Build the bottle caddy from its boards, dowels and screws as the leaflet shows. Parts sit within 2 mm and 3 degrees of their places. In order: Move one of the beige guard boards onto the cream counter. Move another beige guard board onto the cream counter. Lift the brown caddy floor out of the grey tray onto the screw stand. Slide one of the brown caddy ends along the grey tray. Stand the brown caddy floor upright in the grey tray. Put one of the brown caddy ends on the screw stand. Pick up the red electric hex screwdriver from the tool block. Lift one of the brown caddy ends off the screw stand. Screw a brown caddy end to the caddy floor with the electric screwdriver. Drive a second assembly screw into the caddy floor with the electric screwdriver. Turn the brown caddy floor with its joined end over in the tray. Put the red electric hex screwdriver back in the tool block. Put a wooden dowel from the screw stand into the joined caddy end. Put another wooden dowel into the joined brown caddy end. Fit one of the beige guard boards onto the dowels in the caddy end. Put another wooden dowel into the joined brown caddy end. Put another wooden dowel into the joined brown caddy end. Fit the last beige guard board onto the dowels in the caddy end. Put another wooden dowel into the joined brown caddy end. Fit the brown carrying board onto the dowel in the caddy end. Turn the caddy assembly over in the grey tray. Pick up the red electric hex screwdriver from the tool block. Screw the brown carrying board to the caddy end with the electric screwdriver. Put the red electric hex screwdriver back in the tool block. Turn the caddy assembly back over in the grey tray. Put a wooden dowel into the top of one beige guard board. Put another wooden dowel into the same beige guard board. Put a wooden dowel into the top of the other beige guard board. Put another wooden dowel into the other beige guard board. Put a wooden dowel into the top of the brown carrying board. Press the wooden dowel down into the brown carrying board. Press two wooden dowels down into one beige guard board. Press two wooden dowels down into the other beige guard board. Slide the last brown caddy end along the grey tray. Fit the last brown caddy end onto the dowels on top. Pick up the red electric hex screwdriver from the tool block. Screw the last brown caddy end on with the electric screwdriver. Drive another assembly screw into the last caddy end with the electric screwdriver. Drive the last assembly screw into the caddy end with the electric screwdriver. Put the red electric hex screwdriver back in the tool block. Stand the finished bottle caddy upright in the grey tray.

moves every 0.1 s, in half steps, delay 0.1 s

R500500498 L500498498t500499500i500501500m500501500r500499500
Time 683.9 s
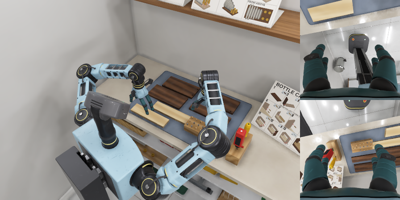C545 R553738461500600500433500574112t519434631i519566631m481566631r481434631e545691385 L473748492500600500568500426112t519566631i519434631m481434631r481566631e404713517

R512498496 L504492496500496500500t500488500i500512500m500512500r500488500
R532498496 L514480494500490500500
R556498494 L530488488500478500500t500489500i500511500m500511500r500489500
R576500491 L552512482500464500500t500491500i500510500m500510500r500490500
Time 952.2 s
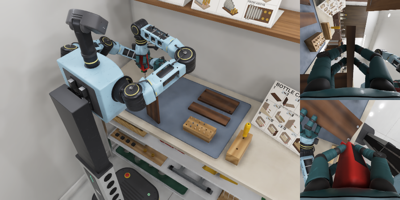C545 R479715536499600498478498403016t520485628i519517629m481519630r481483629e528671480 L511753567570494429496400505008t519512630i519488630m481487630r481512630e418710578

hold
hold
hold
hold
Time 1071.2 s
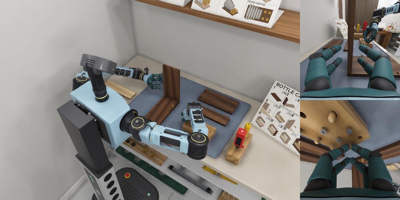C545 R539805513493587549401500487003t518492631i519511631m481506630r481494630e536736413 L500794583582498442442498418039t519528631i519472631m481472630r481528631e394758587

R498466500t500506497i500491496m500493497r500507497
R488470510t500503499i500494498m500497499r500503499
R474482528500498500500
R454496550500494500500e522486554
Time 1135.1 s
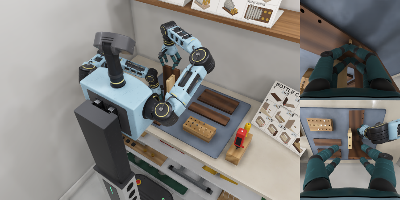C545 R514725546500600500419500558050t518467631i519533631m481534631r481467631e546671476 L496808557517599500504500600000t518503631i519492632m481496631r481507631e416725567

L472464516496474502500t500540502i500460500m500457501r500540501
L456480524494458502500t500541500i500458500m500455500r500542500e462484506
L440494536492444504500t500527497
L430500543492436504500t500513498
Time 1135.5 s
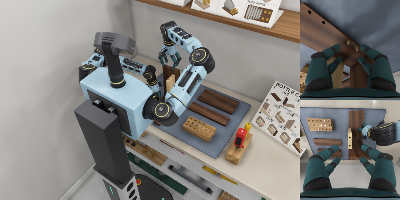C545 R514725545500600500419500558050t518467631i519533631m481534631r481467631e546671476 L492803559516599500491502600059t518538633i519463633m481464634r481537633e411722568

L424502549490430506500t500504499m500495499r500505499
L420502549490426506500
L420504549490424506500
L420502549490424506500
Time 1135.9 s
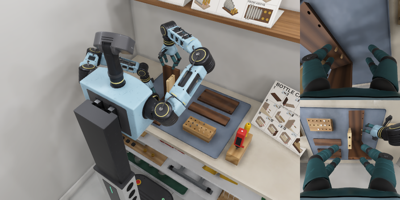C545 R514725546500600500419500558050t518467631i519533631m481534631r481467631e546671476 L479803567514599500452506588084t518550631i519450631m481450631r481550631e400721568

L420502549492426504500
L418502551492426506500
L420502551494424506500
L420502549494424506500
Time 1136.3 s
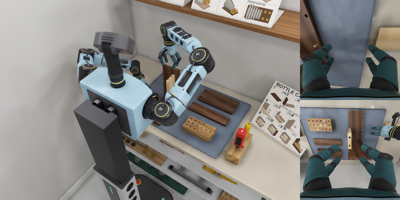C545 R514725546500600500419500558050t518467631i519533631m481534631r481467631e546671476 L465804576511599500419509557085t518550631i519449631m481450631r481550631e389719566

L420502549494424506500e456484486
L420502549494424504500e462480488
L420502551494424504500e466482488
L420502549496424506500e468488486
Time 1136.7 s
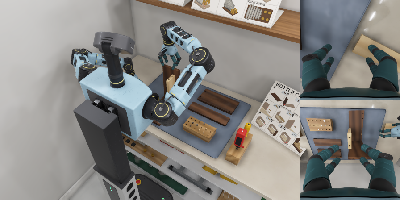C545 R514725546500600500419500558050t518467631i519533631m481534631r481467631e546671476 L451804585508600500401507515085t518550631i519449631m481450631r481550631e381717563

L420500551496426506500
L420500549498426506500
L420502549498426506500
L422502549500426506500
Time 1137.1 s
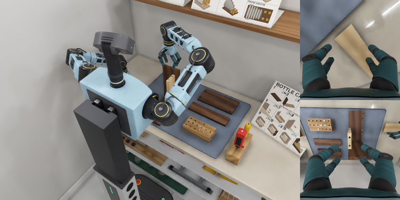C545 R514725546500600500419500558050t518467631i519533631m481534631r481467631e546671476 L439805593505600500403505476085t518550631i519449631m481450631r481550631e375715561

L430502543500432504500
L436500538500438504500
L446502532500448504500
L454506526500458504500
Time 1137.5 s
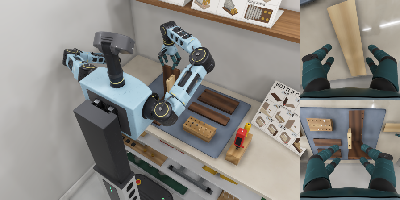C545 R514725546500600500419500558050t518467631i519533631m481534631r481467631e546671476 L425806602502600501425502434085t518550631i519449631m481450631r481550631e372714559

L468514518500472502500
L484522508500484502500
L494518502
L498510498
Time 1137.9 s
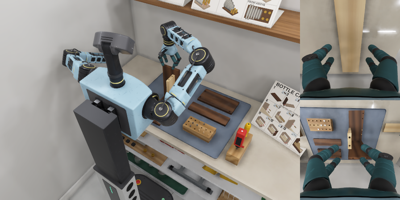C545 R514725546500600500419500558050t518467631i519533631m481534631r481467631e546671476 L418808606500600500439500420085t518550631i519449631m481450631r481550631e372714558

hold
hold
hold
L500514496
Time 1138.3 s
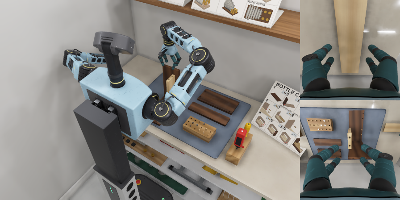C545 R514725546500600500419500558050t518467631i519533631m481534631r481467631e546671476 L418809606500600500440500420085t518550631i519449631m481450631r481550631e372715559

L502530496
L502542496
L500542496
L500536496
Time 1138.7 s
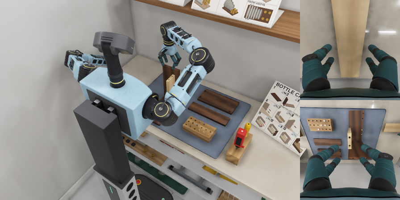C545 R514725546500600500419500558050t518467631i519533631m481534631r481467631e546671476 L418815606500600500440500420085t518550631i519449631m481450631r481550631e374717559

L500528496
L500516496502500498500
L500508496
hold
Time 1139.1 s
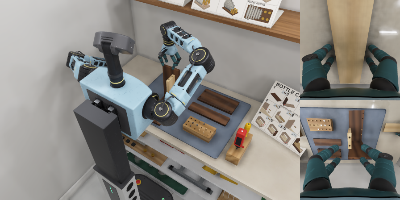C545 R514725546500600500419500558050t518467631i519533631m481534631r481467631e546671476 L418820606500600500440500420085t518550631i519449631m481450631r481550631e376719560

Lt500494500i500506500m500505500r500495500
Lt500488500i500512500m500511500r500489500
Lt500488500m500511500r500489500
Lt500488500i500511500m500511500r500489500
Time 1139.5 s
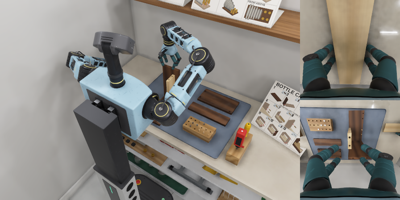C545 R514725546500600500419500558050t518467631i519533631m481534631r481467631e546671476 L418820606500600501440501420070t518542631i519456631m481456631r481544631e376719560

Lt500499500i500501500m500500499r500500499
Lt500484498i500524497m500523497r500478497
Lt500469493i500546486m500545487r500456487
Lt500459486i500559473m500558474r500443475
Lr500444474
hold
Li500558472
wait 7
L500496498
L500488498
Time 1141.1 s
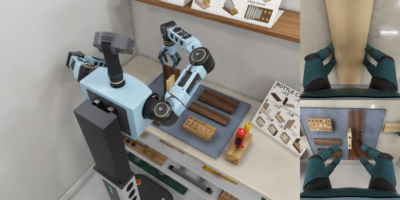C545 R514725546500600500419500558050t518467631i519533631m481534631r481467631e546671476 L418820606500600501440500420062t518538630i519460631m481460631r481539631e376719560

L500480498
L500468496
L500458496
L500446496
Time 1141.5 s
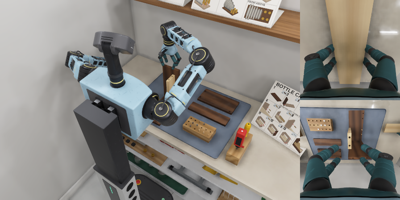C545 R514725546500600500419500558050t518467631i519533631m481534631r481467631e546671476 L418817606500600501440501420062t518538630i519460631m481460631r481539631e375718559

L500442496
L500444496
L500452496
L500466498
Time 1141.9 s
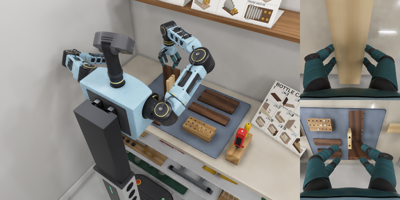C545 R514725546500600500419500558050t518467631i519533631m481534631r481467631e546671476 L418808606500600501440501420062t518538630i519460631m481460631r481539631e371715558

hold
hold
hold
R484514508
R468528520
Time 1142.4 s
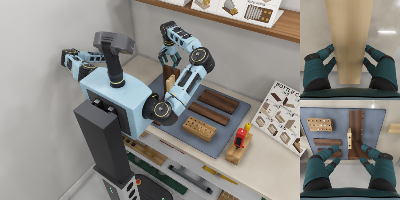C545 R514725546500600500419500558050t518467631i519533631m481534631r481467631e546671476 L418805606500600501440501420062t518538630i519460631m481460631r481539631e370713557

R456538530
R452538532
R460532526
R470524516
